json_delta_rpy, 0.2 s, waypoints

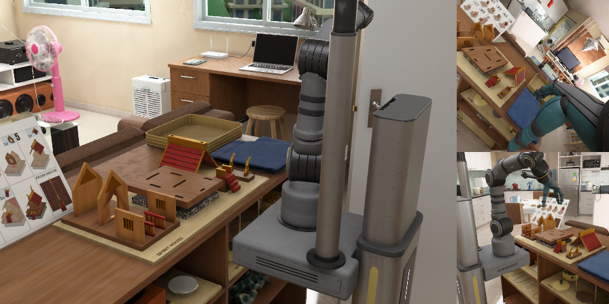R 166 -292 365, 0 0 -100, 100 0 0, 81, tips 13 -10 103, 20 89 104, 5 90 105. Base. Camera -419 1183 728, 48 -80 -36, -86 -52 0

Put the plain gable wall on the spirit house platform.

{"arm": {"position": {"x": 18.9, "y": 21.4, "z": -7.2}, "grip": 0.90, "thumb": {"thumb_x": 0.0, "thumb_y": 9.0, "thumb_z": 1.0}, "index": {"index_x": 0.0, "index_y": -12.0, "index_z": 1.0}, "middle": {"middle_x": 0.0, "middle_y": -9.0, "middle_z": 0.0}}, "base": {"forward": -0.1, "left": 0.0, "turn_left": 0.0}}
